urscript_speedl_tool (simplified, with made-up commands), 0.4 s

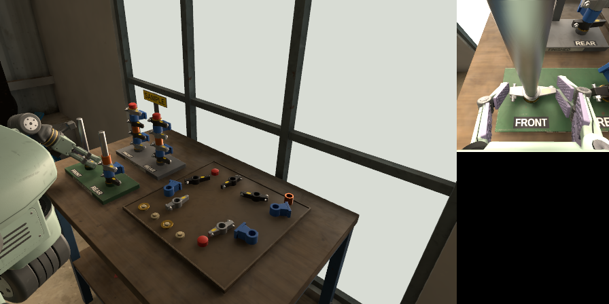R -518 555 976, 45 74 49, 74 0 -68, 85. Base. Camera 1443, 1 47 88, 100 -2 0

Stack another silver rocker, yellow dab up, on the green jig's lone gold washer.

speedl(in_tool([-0.009, 0.001, 0.011, 0.00, 0.00, 0.00]), a=5)
rq_move(43)
set_base([0.000, 0.000, 0.000])
